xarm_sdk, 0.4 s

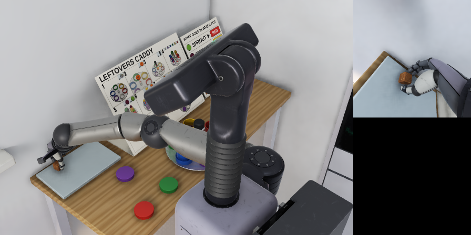R 689 41 36, 0 0 -100, 99 -12 0, 34, tips 13 16 105, 20 63 105, 5 63 105, -8 34 56. Base. Camera -259 413 950, 57 -55 -61, -69 -72 0
arm.set_servo_cartesian([689.4, 41.1, 35.9, 179.9, 0.0, 83.1])
arm.set_gripper_position(362)
arm.move_thumb(12.5, 16.0, 104.7)
arm.move_index(19.9, 63.0, 105.3)
arm.move_middle(5.4, 62.9, 105.2)
arm.move_ring(-8.3, 33.8, 55.9)
base.move(0.0, 0.0, 0.0)

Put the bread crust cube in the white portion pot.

arm.set_servo_cartesian([689.7, 41.5, 34.8, 179.9, 0.0, 83.1])
arm.set_gripper_position(193)
arm.move_thumb(12.6, 23.5, 104.7)
arm.move_index(19.9, 54.2, 105.3)
arm.move_middle(5.3, 54.3, 105.2)
arm.move_ring(-8.3, 34.1, 55.3)
